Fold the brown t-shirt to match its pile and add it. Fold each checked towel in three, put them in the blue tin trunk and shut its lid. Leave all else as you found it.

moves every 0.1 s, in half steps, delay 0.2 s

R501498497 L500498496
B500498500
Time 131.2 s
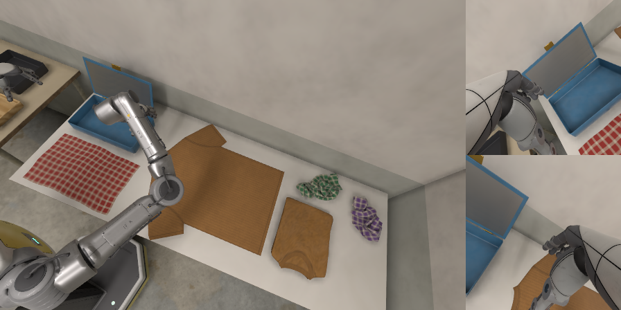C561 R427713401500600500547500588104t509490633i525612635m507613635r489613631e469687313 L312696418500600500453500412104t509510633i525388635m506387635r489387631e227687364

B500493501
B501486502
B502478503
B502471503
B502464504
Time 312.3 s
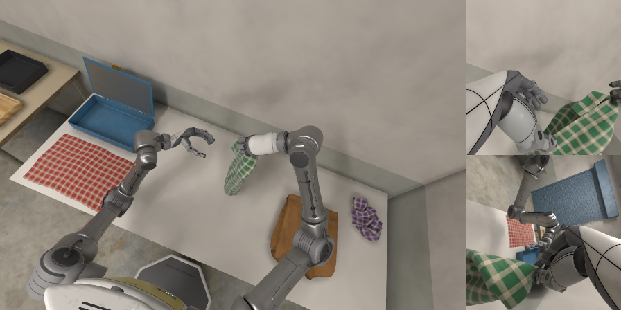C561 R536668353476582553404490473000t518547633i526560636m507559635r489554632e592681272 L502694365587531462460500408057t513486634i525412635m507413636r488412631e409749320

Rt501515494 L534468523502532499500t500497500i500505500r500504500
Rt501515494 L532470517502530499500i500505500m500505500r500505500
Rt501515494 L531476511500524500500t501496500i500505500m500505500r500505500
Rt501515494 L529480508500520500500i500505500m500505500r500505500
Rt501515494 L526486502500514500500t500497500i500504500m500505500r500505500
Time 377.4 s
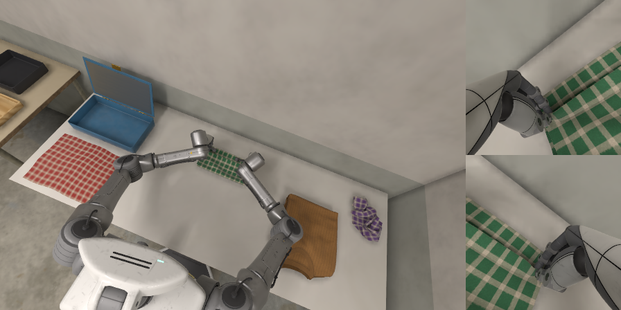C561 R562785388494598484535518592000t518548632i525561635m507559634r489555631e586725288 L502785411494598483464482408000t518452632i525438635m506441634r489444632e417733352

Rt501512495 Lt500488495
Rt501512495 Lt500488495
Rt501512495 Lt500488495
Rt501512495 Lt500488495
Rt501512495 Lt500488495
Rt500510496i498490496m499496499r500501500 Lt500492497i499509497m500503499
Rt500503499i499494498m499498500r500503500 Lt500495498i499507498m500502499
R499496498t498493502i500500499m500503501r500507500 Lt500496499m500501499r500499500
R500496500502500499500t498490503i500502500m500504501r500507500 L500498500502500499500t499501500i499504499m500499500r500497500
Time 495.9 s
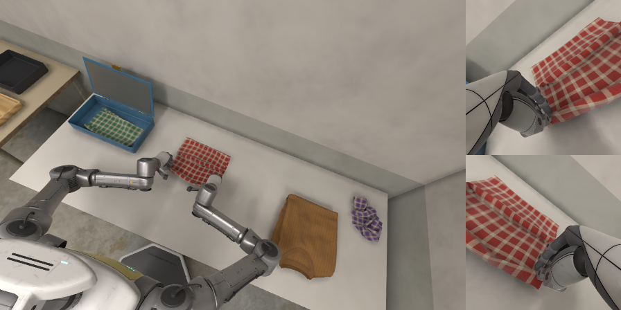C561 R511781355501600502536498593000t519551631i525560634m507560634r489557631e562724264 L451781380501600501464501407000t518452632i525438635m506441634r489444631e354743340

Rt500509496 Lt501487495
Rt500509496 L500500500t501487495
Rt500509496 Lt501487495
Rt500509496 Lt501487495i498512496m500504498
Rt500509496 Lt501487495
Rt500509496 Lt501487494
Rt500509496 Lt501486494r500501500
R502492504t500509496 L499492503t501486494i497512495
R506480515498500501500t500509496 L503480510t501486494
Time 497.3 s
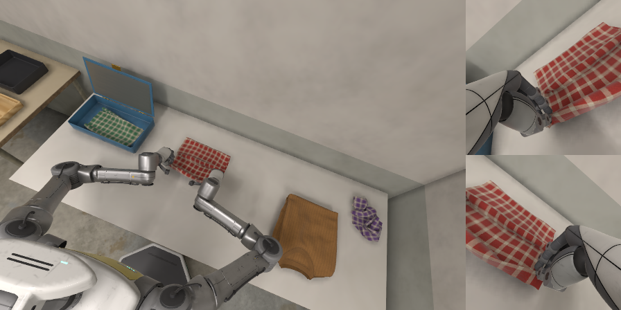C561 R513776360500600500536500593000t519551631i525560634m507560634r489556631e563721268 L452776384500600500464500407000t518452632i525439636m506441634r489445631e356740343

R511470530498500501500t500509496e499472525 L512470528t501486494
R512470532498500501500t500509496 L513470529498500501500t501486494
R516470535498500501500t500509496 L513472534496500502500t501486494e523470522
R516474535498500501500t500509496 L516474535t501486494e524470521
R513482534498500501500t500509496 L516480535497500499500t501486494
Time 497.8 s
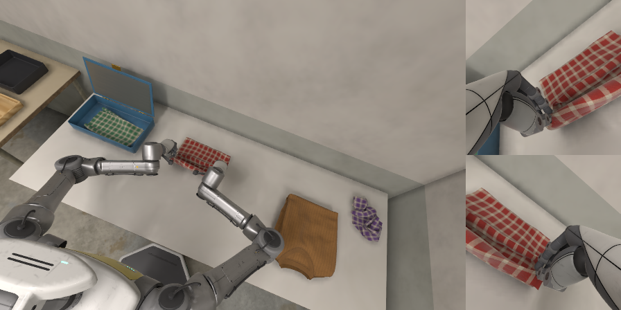C561 R516768368499600497536503593000t519551631i525560634m507560634r489556631e562714274 L456769392498600497464497407000t518452632i525439636m506441634r489445631e361735348

R513490534496500502500t500509496 L513490534497500499500t501486494
R514498536t500509496 L514498536498500501500t501486494
R516506535498500501500t500509496 L514508536498500501500t501486494
R516514535498500501500t500509496 L516514535498500501500t501486494
R514518536498500501500t500509496 L515518533498500501500t501486494
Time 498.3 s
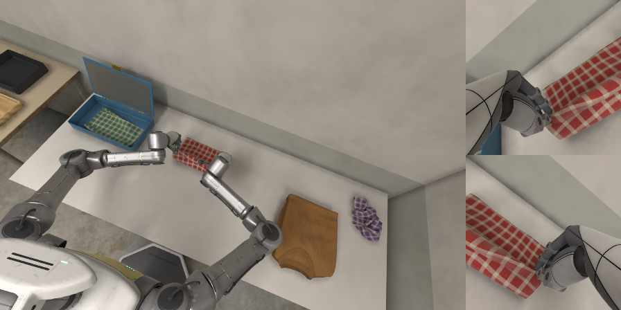C561 R521766378497600494536506593000t519551631i525560634m507560634r489556631e560710280 L460766402497600494464494407000t518452632i525439636m506441634r489445631e367729353

R515522533t500509496 L513520534498500501500t501486494
R514524531500500500500t500509496 L513522534t501486494
R515524533498500501500t500509496 L513526534500500500500t501486494
R513526534t500509496 L515528533500500500500t501486494
R515528533499500498500t500509496 L515528533t501486494
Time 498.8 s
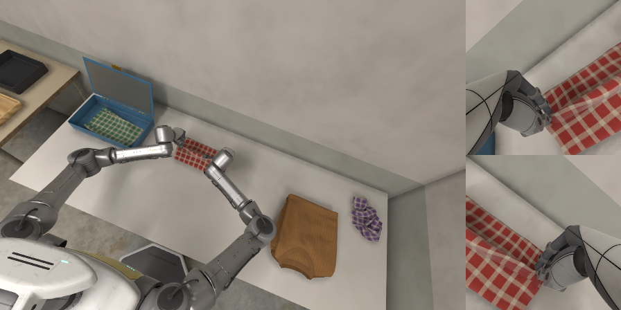C561 R525771387496600492536509593000t519551631i525560634m507560634r489556631e555712285 L464771410496600492464491407000t518452632i525439636m506441634r489445631e375727354

R513530529t500509496 L513530529500500500500t501486494
R511528526500500500500t500509496 L511528526t501486494
R509526522t500509496 L508524520500500500500t501486494
R506522517t500509496 L505520518t501486494
R505518513t500509496e480504517 L505518513t501486494
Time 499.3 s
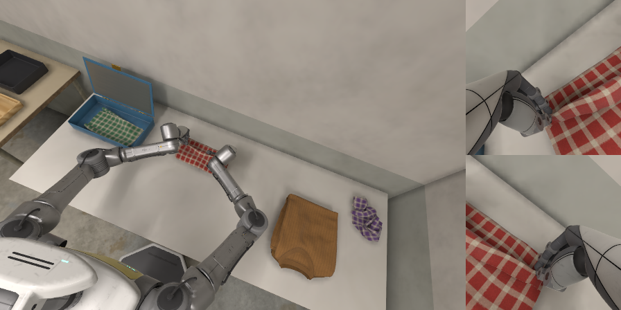C561 R529780396496599490536511593000t519551631i525560634m507560634r489556631e549714292 L468780420496599490464490407000t518452632i525439636m506441634r489445631e384727353

R504516512t500509496 L504516512t501486494
R504512512t500509496 L503514510t501486494
R502512508t500509496 L502512508t501486494
R500508504t500509496 L502508504t501486494
Rt500509496 L500504500t501486494
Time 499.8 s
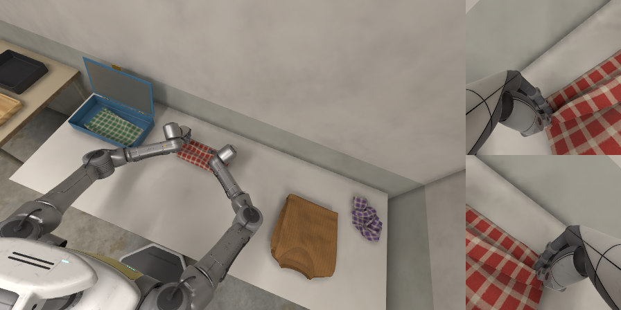C561 R530785400496599490536511593000t519551631i525560634m507560634r489556631e544716295 L469786424496599490464489407000t518452632i525439636m506441634r489445631e389727353

Rt500509496 Lt501486494
Rt500509496 Lt501486494
Rt500509496 Lt501486494
Rt500509496 Lt501486494
Rt500509496 Lt501486494
Rt500509496 Lt501486494
Rt500509496 Lt501486494
Rt500509496 Lt501486494
Rt500509496 Lt501487494m500504498
R499498498t500506498i499493498r500501500 L498496501t500490496i498510496m500503499r500499500
R500498500t499497501i499498499m499500500r500504500 L499496503t499499500i499505498m500501500r500496500
R499496503t498488503i500503501m500504501r500507500 L501496502t498509502i500498500m500496501r500491500
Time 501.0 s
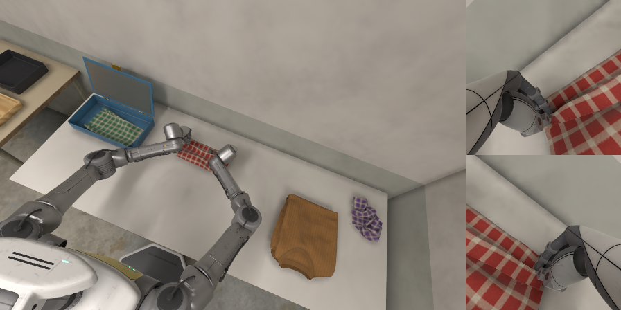C561 R530786401496599490536511593000t519551631i525560634m507560634r489556631e543716296 L470787424496599491464490407000t518452632i525439636m506441634r489445631e390727352

R499496503t498489503i500502501m500503501r500505500 L501496502t499508502i500501500m500498501r500494500
R499496503t498489502i500505501m500505501r500506500 L501496502t498511501i500496500m500494500r500494500
R499496503t499496501i500502500m500501500r500502500 L501496502t499503501i500499500m500499500r500499500
R500496504t499495500i500504500m500504500r500504500 L501496502t499504500i500496500m500496500r500496500
R502496504502500499500t500499500i500501500m500501500r500501500 L501496502502500499500t500501500i500499500m500499500r500498500
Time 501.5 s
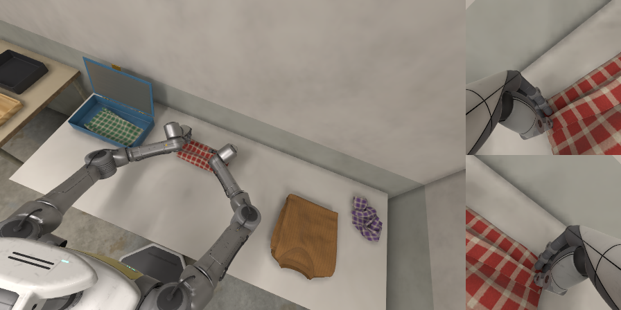C561 R531786402496599490536511593008t517539634i525563636m506563635r489563631e542716296 L470786426496599491464490407006t517461634i525438636m507438635r489438631e392726352

R502496504t499496500i500504500m500504500r500504500 L502496504t499504500i500495500m500495500r500495500
R499496503502500499500t500499500i500501500m500501500r500501500 L500496504502500499500t500501500i500499500m500499500r500499500
R499496503504500498500t499496500i500504500m500504500r500504500 L500496504502500499500t500503500i500496500m500497500r500497500
R502496504t500499500i500501500m500501500r500501500 L499496503504500498500t500501500i500499500m500499500r500499500
R501494502504500498500t499496500i500504500m500504500r500504500 L501494502504500498500t499504500i500496500m500496500r500496500
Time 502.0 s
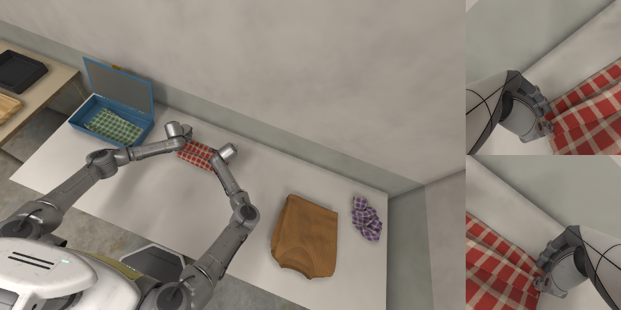C561 R531786404497600491536510593017t516534634i525567635m506567635r489568631e541716297 L471786427496600491464491407016t516465634i525433635m507433635r489433631e393726353

R499492503t500499500i500501500m500501500r500501500 L498494501504500498500t500501500i500499500m500499500r500499500
R500494500504500498500t499496500i500504500m500504500r500504500 L500494500504500498500t499504500i500497500m500496500r500497500
R499492498504500500500t500499500i500501500m500501500r500501500 L499492498504500498500t500501500i500499500m500499500r500499500e502494504
R497486495504500500500t499496500i500504500m500504500r500504500 L498486496504500498500t499504500i500496500m500496500r500496500
R495476491505500497500t500499500i500501500m500501500r500501500 L496476493505500497500t500501500i500499500m500499500r500499500
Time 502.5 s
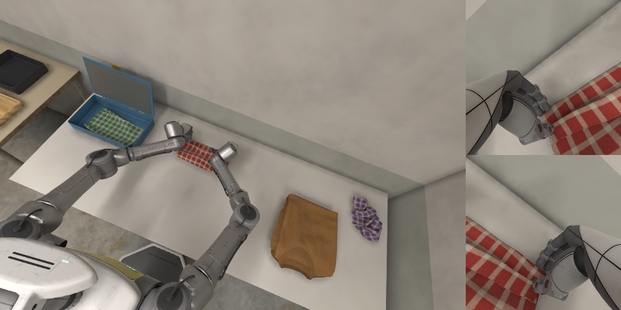C561 R532785405498600494536506593024t515531634i525570636m506571635r489571631e541716297 L471785429498600494464494407022t515468634i525430635m507430635r489430631e393726352

R494464488507500496500t499496500i500504500m500504500r500503500 L495464487507500496500t499503500i500496500m500497500r500497500
R492456484507500496500t499494500i500506500m500506500r500506500 L494456480508500498500t499506500i500494500m500494500r500494500
R492466488t499493500i500507500m500507500r500507500 L496466484t499508500i500492500m500492500r500492500
hold
R497496499
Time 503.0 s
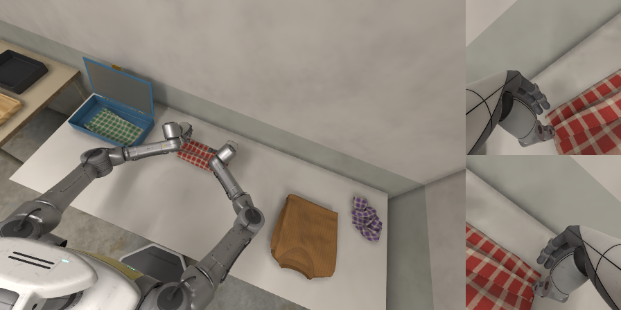C561 R531778403500600500536500593034t515526634i525576636m507576635r489576631e546715293 L471778427500600500464500407031t515473634i525425635m507425635r489425631e386726354

hold
L498496496
R492492484504500500500t500499500i500501500m500501500r500501500e508498494 L494490483504500498500t500501500i500499500m500499500r500499500
R485486467506500499500i500500499m500499500r500500499 L488486468505500497500i499500500m499500500r500500499
R483486459505500497500t500498500i500501500m500501500r500501500 L485488458505500497500t500502500i500499500m500499500r500499500
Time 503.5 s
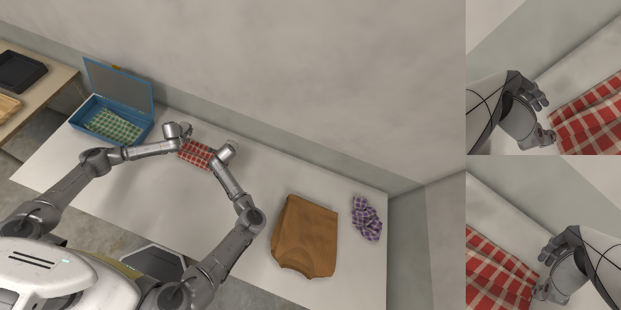C561 R531776403500600500536500593043t514521634i525580636m507581635r489581631e547715293 L471777426499600500464500407043t514479634i525420635m507419635r489419631e386726354

R482490460505500497500t500499500 L485490458505500497500t500501500
R482494462505500497500t500498500i500502500m500502500r500502500 L484494461505500497500t500501500i500498500m500498500r500498500
R485498463504500498500t500499500i500501500m500501500r500501500 L485496463504500498500i500499500m500499500r500499500
R486498464504500498500t500499500i500501500m500501500r500501500 L485500463504500498500t500501500i500499500m500499500r500499500e477512494
R483502464504500500500 L486502464504500498500
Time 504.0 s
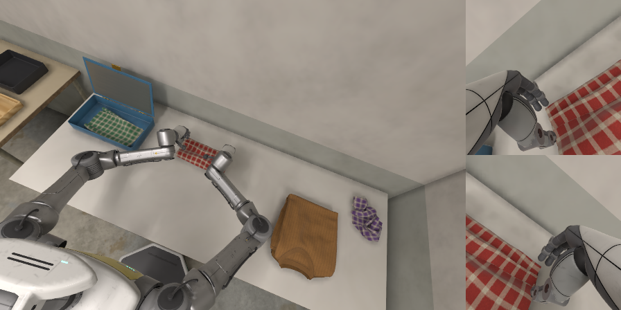C561 R527774394502600505536494593046t514520634i525582635m507582635r489582631e553716286 L468774417502600506464506407046t513480634i525418635m507418635r489418631e376731352

R484506465504500500500t500499500i500501500m500501500r500501500 L486506464504500498500t500501500i500499500m500499500r500499500
R485510467504500498500 L489510465504500498500
R485514467504500498500m500501500 L488516468504500500500t500501500r500499500
R486518469504500498500e504514482 L489516470504500500500
R492512480 L491512478
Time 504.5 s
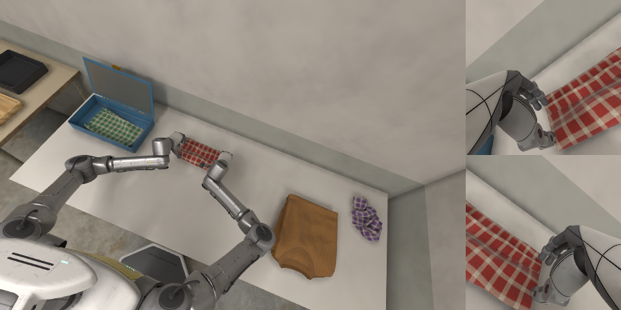C561 R524775386503600509536490593048t513519634i525583635m507583635r489584631e556720279 L465775409504600509464510407048t513481634i525417635m506417635r489417631e369735349

R495504491
hold
R499498498
R499498498
R499510494 L498508501
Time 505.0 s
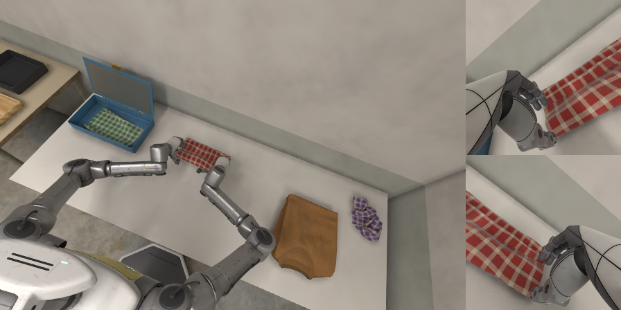C561 R521778381504599511536488593049t513518634i525583635m507584635r489584631e557722276 L463778404504599512464512407049t513482634i525417635m506417635r489416631e367738346

R500524491 L497524504
R499530489 L498532505
R498528492 L500528504
R497524495 L500522500
R496520497 L499520498
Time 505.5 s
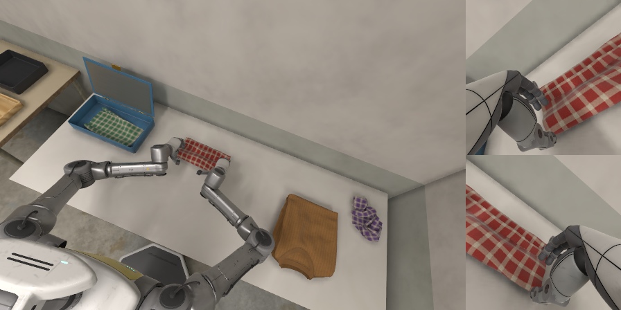C561 R522782380504599511536488593049t513518634i525583635m507584635r489584631e557725274 L463783405504599511464512407049t513482634i525417635m506417635r489416631e368740345

R497516499 L499518498
R499514498 L499516498e502500499
R501512497 L497512499
R499510498 L497508499
R499504498
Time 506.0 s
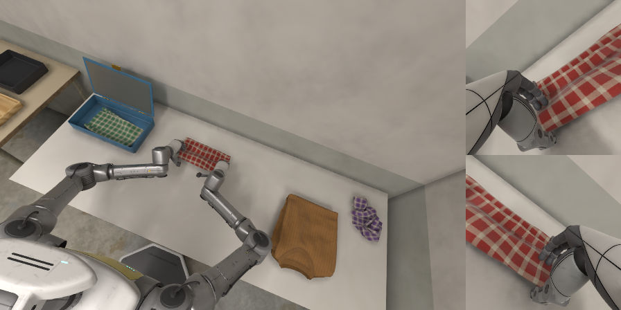C561 R521788380504599511536488593049t513518634i525583635m507584635r489584631e555728274 L463789405504599511464512407049t513482634i525417635m506417635r489416631e368742344

hold
Rt500499500 Lt500501500
hold
Rt500501500i500499500m500499500r500499500 L499504498t500499500i500501500m500501500r500501500
Rt500502500r500496500 Lt500497500i500502500r500504500
R498502501t500508499i500496499m500498499r500494500 L500504500t500492499i500504499m500502499r500506500
R499502503t501514498i499492499m500496499 Lt501485498i500508499m500504499
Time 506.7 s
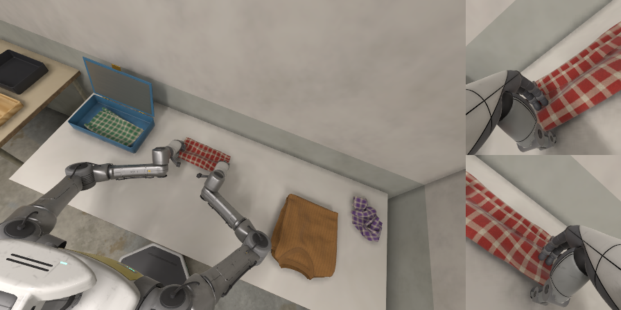C561 R521789379504599511536488593049t513518634i525583635m507584635r489584631e555729274 L463789405504599511464512407048t513481634i525417635m506417635r489416631e368741344

Rt502522495i499489498m500494498r500497500 L501504502t502478495i499511498m500506498r500504500
Rt501518496i499490499m500493499r500497500 Lt501482496i499510499m500507499r500503500
Rt500507499i500495500r500496500 Lt498510502i500496501m500500501r500498500
Rt498497502i500499501m500497501r500495500 Lt497518504i501492502
Rt498494503m500498501r500495500 Lt497518503
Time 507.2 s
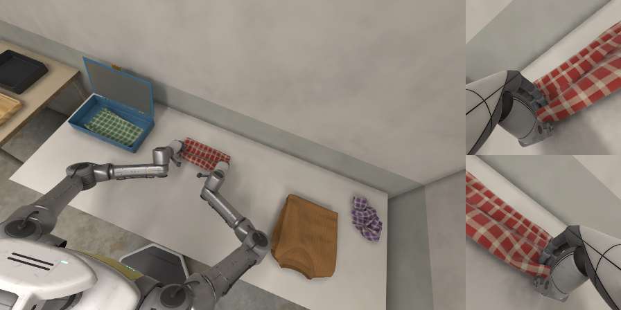C561 R522790380504599511536488593025t516535631i524574634m507578634r489578631e554729274 L463790406504599511464512407023t516464631i524427634m506422634r489423631e369742344

Rt498494502m500498501r500495500 Lt498511501
Rt499497501r500497500 Lt499506501i500502500m500502500r500502500
R500498500t499495500i501502500m500501500r500501500 L497502499t499505501
R500498500t499493501i501504501m500502500r500506500 L497502499
Rt499492501i501505501m500503500r500507500
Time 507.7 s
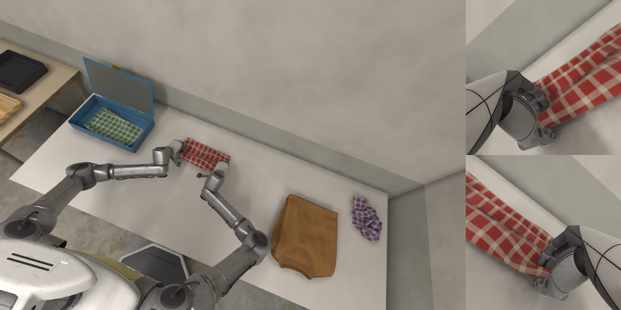C561 R522790380504599511536488593023t516533633i524571635m507574635r489570631e554729274 L463789406504599511464512407038t514476634i525421636m506421635r489421631e369741344

Lt499504501
Rt499495501i500502500
Rt500499501i500499500r500498500 Lt500500501i500502500m500502501r500502500
Rt500504499i499497499m500499500r500494500 L497504499t500498500m500501500
R498500501t501509498i499494499m500498500 L498504501t501491498i500506499m500503499r500502500
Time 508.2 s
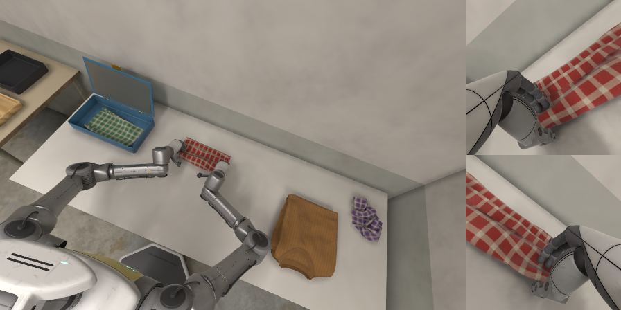C561 R522789380504599511536488593034t515527634i525576635m507577635r489577631e554729274 L463789406504599511464512407037t514476634i525423636m506423635r489422631e369741344

Rt501511498i499494499m500497500 Lt500498500i500501500m500501500
Rt500507499i500496500 Lt500499500
R499498498t500504500i500498500m500498500r500498500 Li500500501r500501500
Rt500505499i500496499m500497499r500497500 Lt500499500i500501500m500501500r500503500
Rt499503499i500497499r500497500 Lt501491498i500506498m500503499r500507500
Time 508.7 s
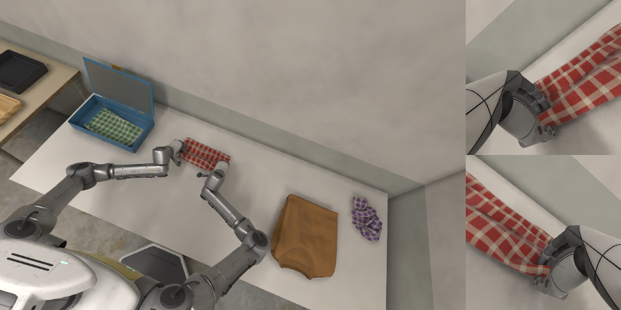C561 R522790380504599511536488593020t516536632i524570634m507574635r489571631e554729274 L463789406504599511464512407030t515472634i525426635m506425635r489425631e369741344

R500498500t499500500i500499500m500498500r500497500 Lt501484496i499509497m500506498
Rt499498501 Lt501484496i499509498
Rt499503500i500498500m500498500 L500498500t501485495i499509498m500505498r500502500
Rt500506498i500496499m500497499r500499500 Lt500489496m500504499r500503500
Rt501514495i499492498m500495499r500498500 Lt500492497i500506498m500504499
